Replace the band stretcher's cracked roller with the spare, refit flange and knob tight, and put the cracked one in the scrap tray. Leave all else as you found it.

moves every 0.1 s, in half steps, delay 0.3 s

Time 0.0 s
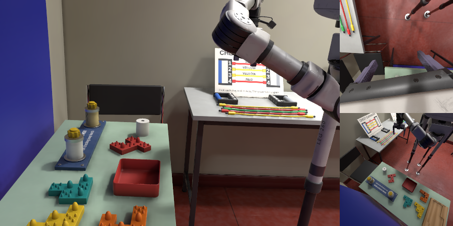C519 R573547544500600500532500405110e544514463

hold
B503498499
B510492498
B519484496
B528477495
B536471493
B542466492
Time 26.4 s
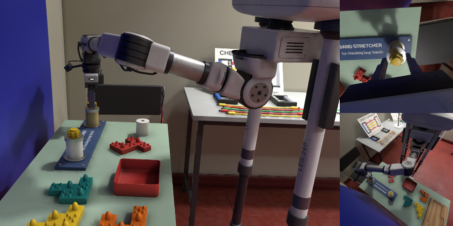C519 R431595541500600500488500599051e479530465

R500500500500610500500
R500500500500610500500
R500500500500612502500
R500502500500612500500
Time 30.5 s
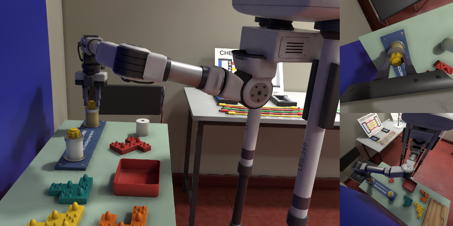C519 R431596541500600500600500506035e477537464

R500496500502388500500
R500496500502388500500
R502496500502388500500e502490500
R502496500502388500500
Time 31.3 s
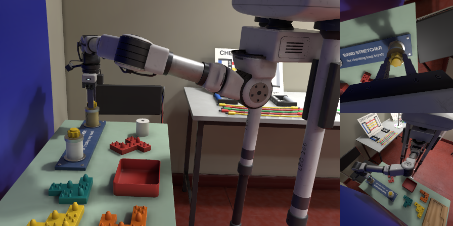C519 R431596541500600499483501599035e479531465

R500494500502388502500
R502494500500388502500
R500494500500400500500
R500496500500418500500
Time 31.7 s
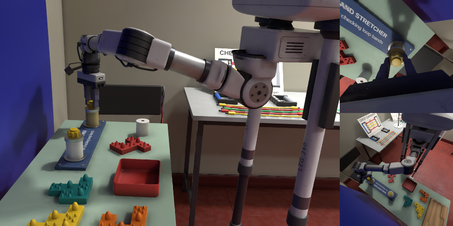C519 R431595541500600500416501554035e480527466

R500502500500446500500
R500502500500476500500
hold
R500500500
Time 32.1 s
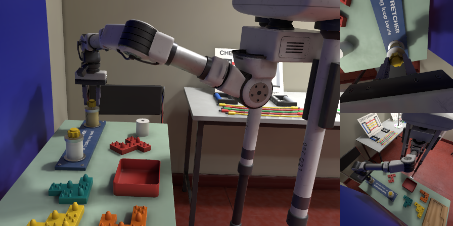C519 R431595541500600500401500489035e481523467

R500500500500500500500
hold
R500490500
R500476500
R501470478
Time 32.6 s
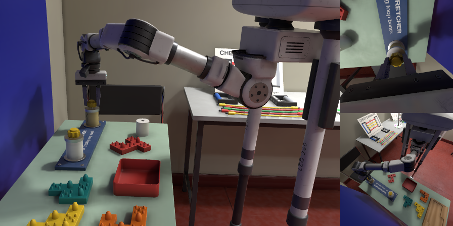C519 R431595541500600500402500483035e481522468

R502476441e513494446
R504486411e517508417
R504498397e524508410
R504512393
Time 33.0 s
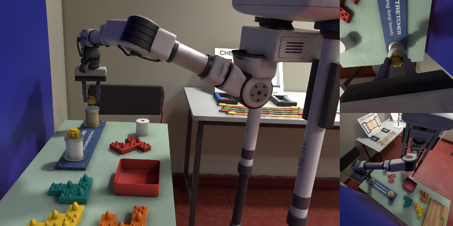C519 R431590538500600500401500483035e482520466

R504524393
R505542399
R503564413
R501580435
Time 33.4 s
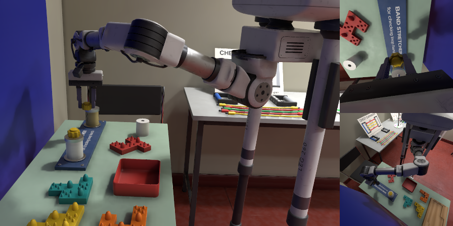C519 R432591516500600500401500483035e487521448

R501586462
R502574482
R501546494
R500522500
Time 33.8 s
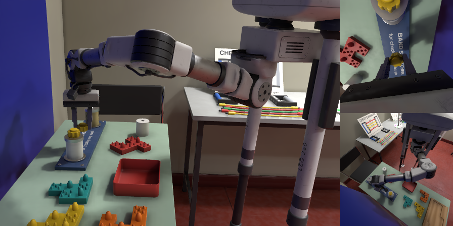C519 R433605499500600500401500483035e492526435

R500510502
R500506500
R500502500
hold
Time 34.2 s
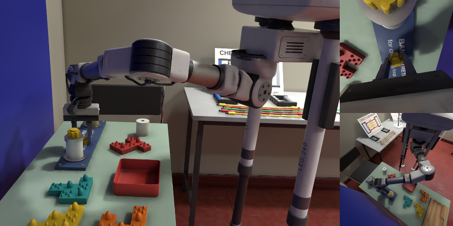C519 R433614497500600500401500483035e491531434

hold
R500502500500500500516
hold
hold
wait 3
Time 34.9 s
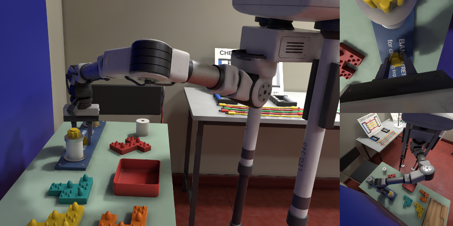C519 R433615497500600500401500483043e491531434

R500488500
R500466500
R499440508500506500519
R499422522500518500500
R498424543500526500500
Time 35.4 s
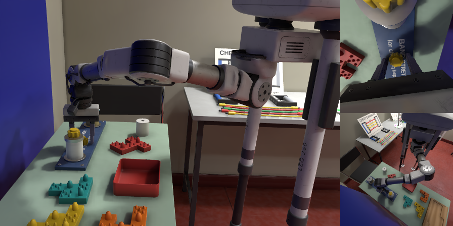C519 R433614497500600500401500483051e491531434

R497442569500528500500
R497464587500528500500
R497482597500528500500
R497494601500526500500
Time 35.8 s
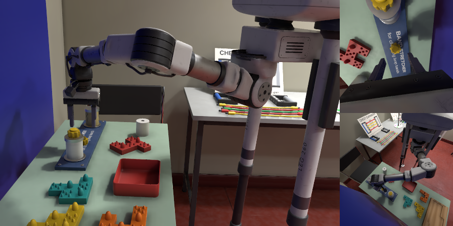C519 R433599502500600500400500494068e492524436

R495500601500526500500
R497504595500528500500
R497512585500528500500
R498518561500522500500
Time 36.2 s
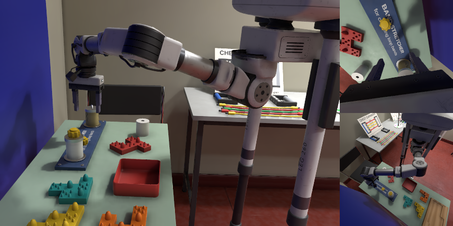C519 R432594523500600500401500515070e485524451

R500520528
R499516504
R500512498
R500508500
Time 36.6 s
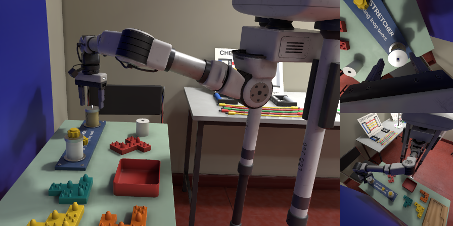C519 R431596541501600500406501534070e479528465

R500504500
hold
R500500500500500502460
R500500500500500500460
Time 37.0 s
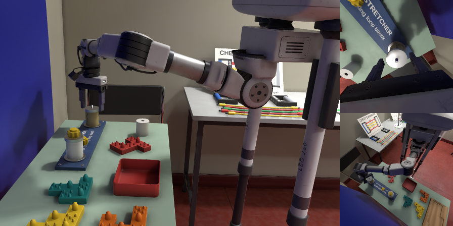C519 R431599541500600500406501535070e479530466

R500500500500500500460
R500500500500500500460
R500500500500500500460
R500500500500500500490
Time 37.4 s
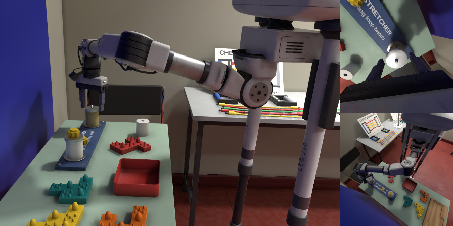C519 R431599541500600500406500534063e479530466

R500500500500500500490
R500500500500500500490
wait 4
R500468500
R499442494
R501448464
R503476431
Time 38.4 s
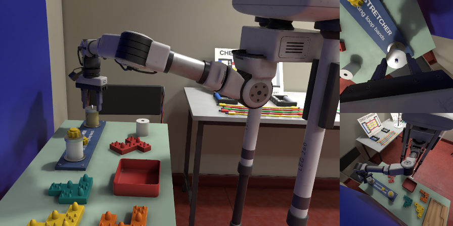C519 R431599541500600500406500535051e479530466

R503510417e519502429
R504536421e515516433
R502562439
R500578458
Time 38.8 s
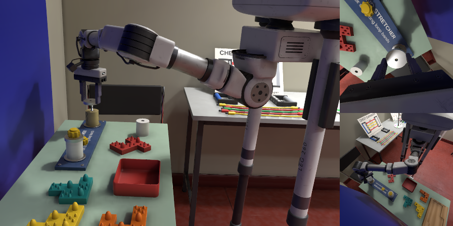C519 R432590534500600500406500535051e482525459

R501582476
R500574488
R501552496
R502530500
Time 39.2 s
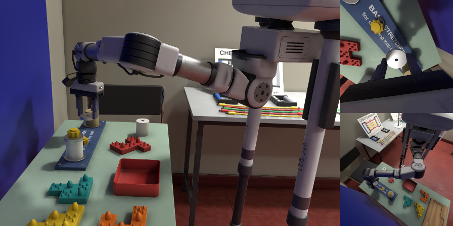C519 R432602520500600500406500535051e484530448

R500516502
R500508500
hold
R500502500
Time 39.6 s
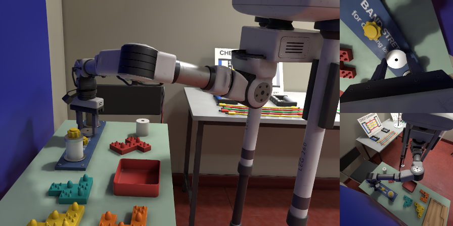C519 R432614518500600500406500534051e483535447

hold
hold
R500502500500500500519
hold
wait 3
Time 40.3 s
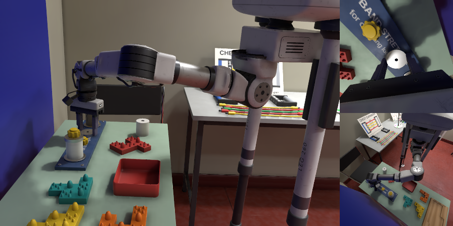C519 R432615518500600500406500534051e483536447

R500500500
R500494500
R500486500
R500468502500494500500
R499448506500480500500
